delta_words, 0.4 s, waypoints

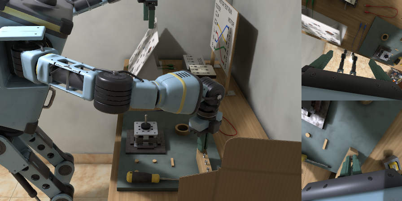R 192 655 881, 1 100 0, 75 -1 66, 8. L 1 358 1318, 0 100 0, 19 0 -98, 110. Base. Camera 734, 1 48 88, 100 -3 0

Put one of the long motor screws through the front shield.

R left 8 up 71 away 3 ccw 3 close 8 L right 0
